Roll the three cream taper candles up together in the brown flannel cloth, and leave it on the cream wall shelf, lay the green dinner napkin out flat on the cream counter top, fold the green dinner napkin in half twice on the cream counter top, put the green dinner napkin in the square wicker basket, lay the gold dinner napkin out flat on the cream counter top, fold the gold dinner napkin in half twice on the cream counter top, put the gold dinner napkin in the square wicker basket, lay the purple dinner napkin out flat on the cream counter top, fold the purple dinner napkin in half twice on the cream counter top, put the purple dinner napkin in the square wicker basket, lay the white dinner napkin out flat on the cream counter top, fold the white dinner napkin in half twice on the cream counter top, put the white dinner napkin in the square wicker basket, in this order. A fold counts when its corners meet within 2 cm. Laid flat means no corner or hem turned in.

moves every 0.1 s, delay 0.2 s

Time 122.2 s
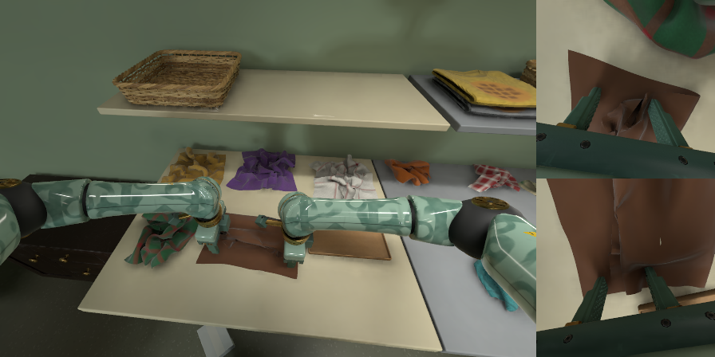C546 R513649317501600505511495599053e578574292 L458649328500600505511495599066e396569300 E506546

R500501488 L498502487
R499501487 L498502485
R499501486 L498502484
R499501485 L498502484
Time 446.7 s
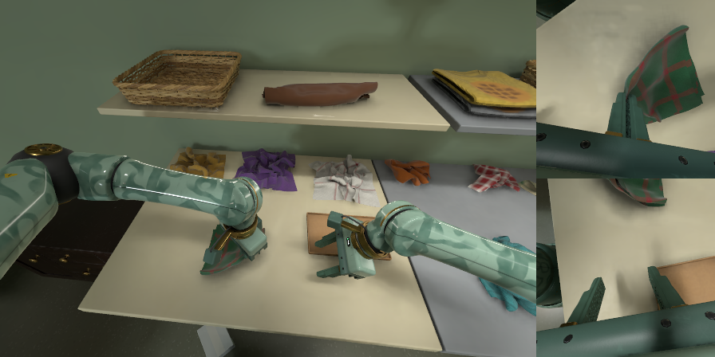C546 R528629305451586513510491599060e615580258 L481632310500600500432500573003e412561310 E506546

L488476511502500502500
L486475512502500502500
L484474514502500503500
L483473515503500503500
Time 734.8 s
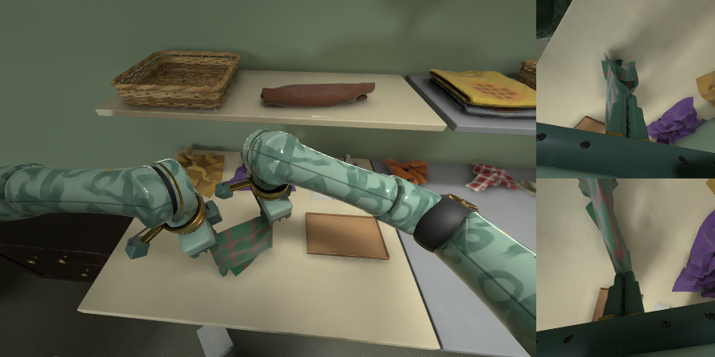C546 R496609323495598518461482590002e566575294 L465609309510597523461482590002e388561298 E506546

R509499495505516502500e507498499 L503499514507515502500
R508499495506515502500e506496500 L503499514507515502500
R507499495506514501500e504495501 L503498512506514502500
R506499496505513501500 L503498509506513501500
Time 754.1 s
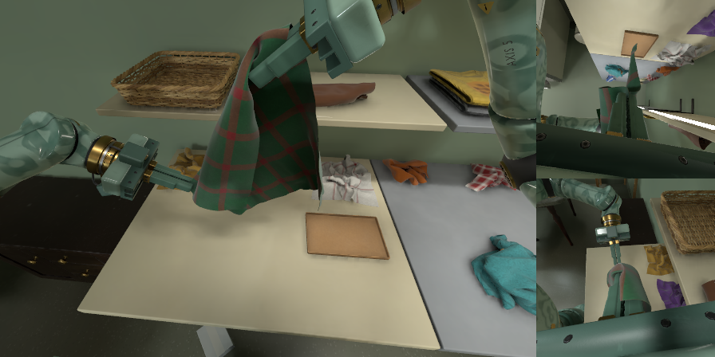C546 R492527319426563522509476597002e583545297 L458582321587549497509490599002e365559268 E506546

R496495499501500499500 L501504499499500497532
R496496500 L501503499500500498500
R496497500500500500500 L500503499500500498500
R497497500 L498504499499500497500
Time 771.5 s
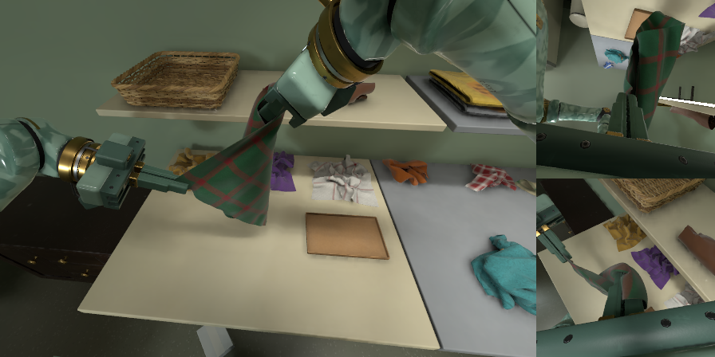C546 R497543324452571551550475583002e587537295 L461571312590544503502490599002e369578261 E506546

R513503500500493497500 L483495508502500513500
R514503500500494496500 L483495509503500513500
R514502500500494496500 L483495509503499513500
R515503500500493496500 L483495510504498514500
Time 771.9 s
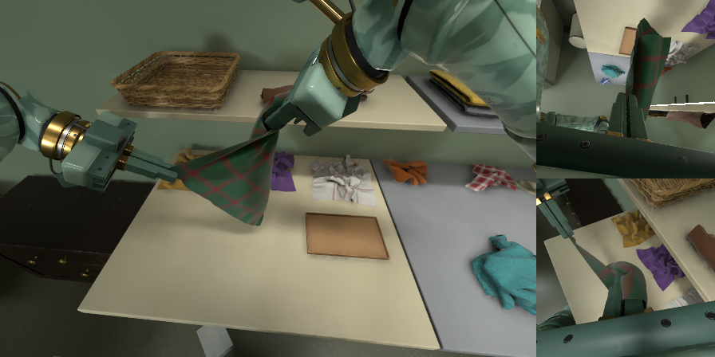C546 R499546324448573544540475588002e590542294 L456568316581558504504487599002e367569267 E506546

R516503500500493495500 L482494510504498515500
R517503500500494495500 L481493511504498516500
R500498500500502500500 L501501498500500498500
R500499499500500500500 L504505495498500493500
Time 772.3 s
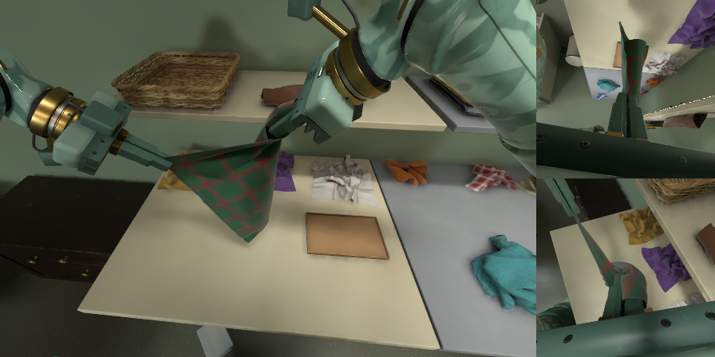C546 R500550323445574539531475592002e591546293 L453564319572569508505483598002e368563273 E506546

L496502497
hold
hold
hold
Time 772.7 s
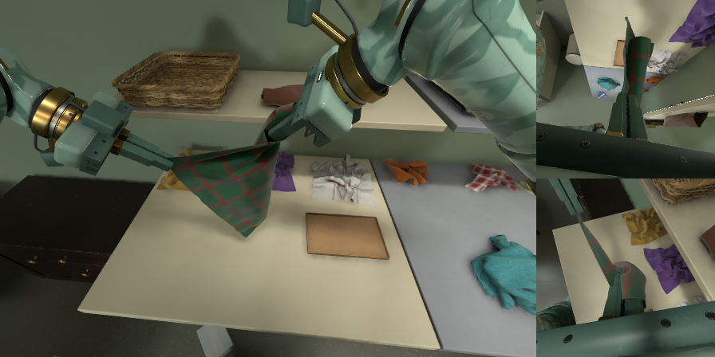C546 R499551323444574538530476592002e592548293 L455564318574567508505483599002e368563272 E506546

hold
hold
hold
hold
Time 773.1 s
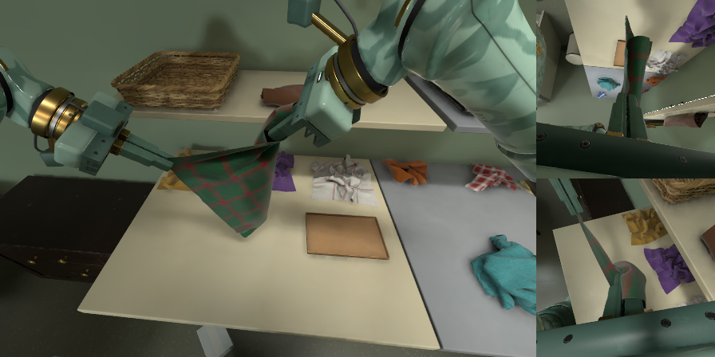C546 R499551323444574538530476592002e591548293 L455564318574567508505484599002e368563272 E506546

hold
hold
hold
hold
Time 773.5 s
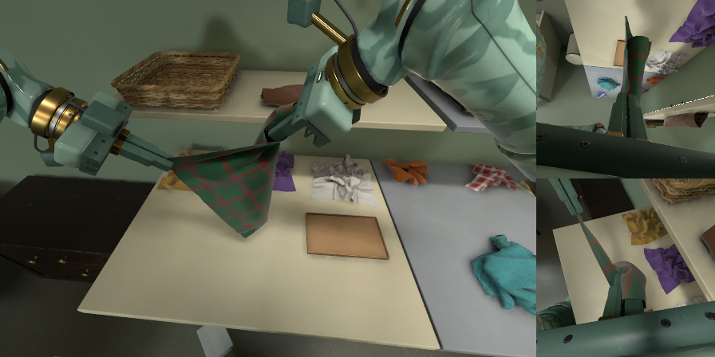C546 R499551323444574538530476592002e591548293 L455564318574567507505484599002e368563272 E506546

hold
hold
R503499500 L502501500
R503500500 L507500499
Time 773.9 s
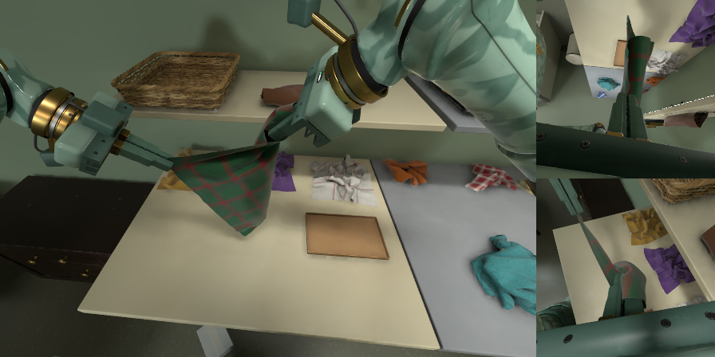C546 R499551323444574538530476592002e591548293 L455564318574567508505484599002e368563272 E506546

R502501500 L513500499
R500501499 L518500499
R499501499 L518499498
R499501499500500500510 L515499498
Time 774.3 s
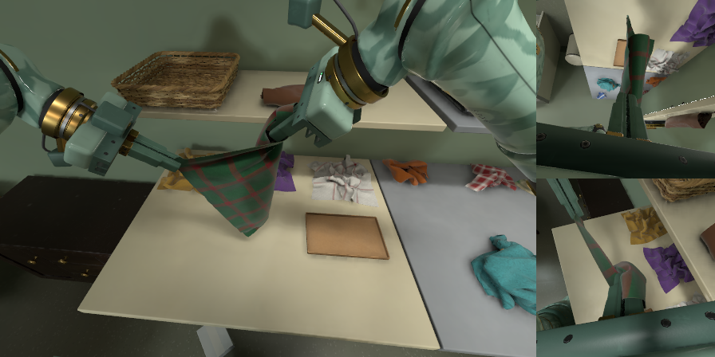C546 R500551324444574538530475592002e591548293 L459565318573568508505484599002e369564275 E506546

R499501499500500500508 L510499499
R499500499500500500507 L506498500
L503496501
R501499499 L502495501
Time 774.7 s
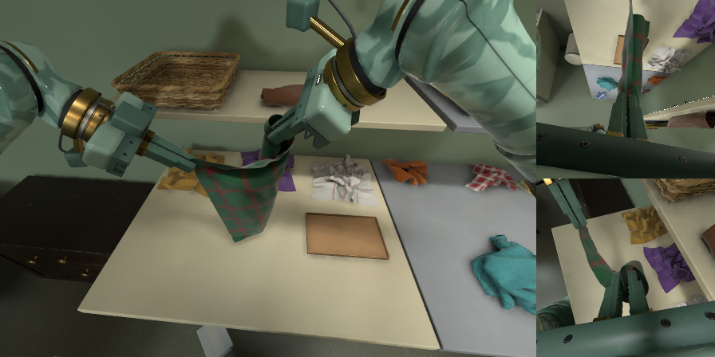C546 R499552323444574538530475592009e591548293 L464565318573568508505484599002e373566280 E506546

R504498498499500499500 L502495501
R508495498498499498500 L501495502
R514492497498499497500 L500494502501500503500
R520489496498499496500 L499494502501500505500
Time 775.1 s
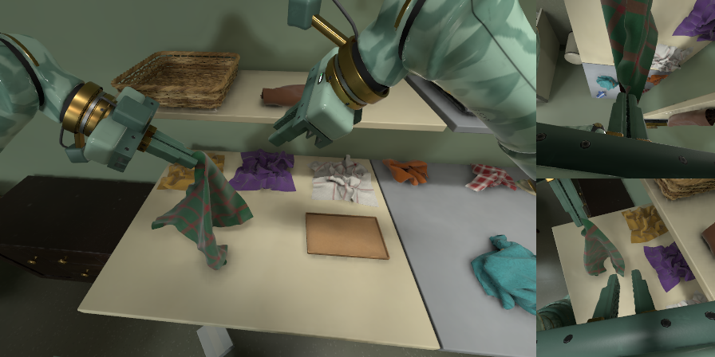C546 R500551323445575537529476593018e592547293 L465563318573568508505483599002e374565281 E506546

R524487495497499495500 L499494502501500507500
R526486494496499495500 L498494502501500508500
R526486494496499495500 L497493502501500509500
R525488494497499495500 L497492503501500510500
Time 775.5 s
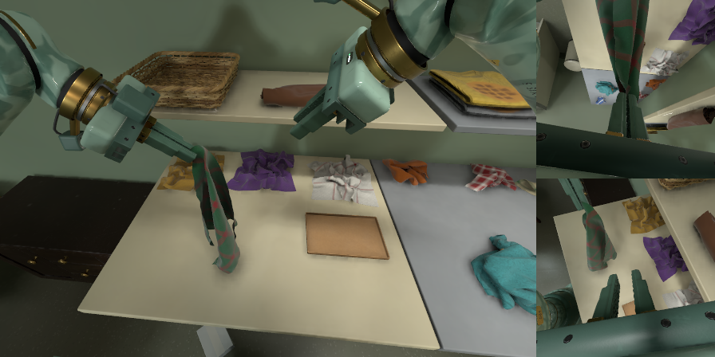C546 R509546321449579533527478594018e596541290 L465560320567574509506483598002e376562285 E506546

R521491494497499495500 L497492503501500510500
R517494495496499496503e507492494 L497492503501499510500
R511498495497498500500e506504496 L497492502501499510500
R507501495499497505500e510514494 L498491502501500509500
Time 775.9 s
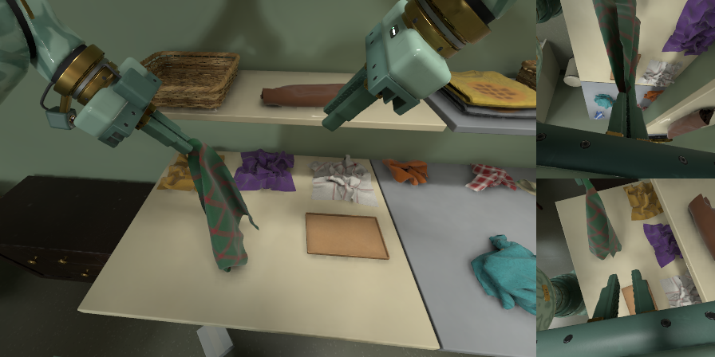C546 R519542318454584528524481595019e602534286 L463557321556582510509482598002e378554291 E506546

R506505495500497508500 L499490503501500508500
R506507494500497509505 L500489503502499507500
R505509494499497509500 L501488503503498507500
R503510494499497510503 L501487503502498507500
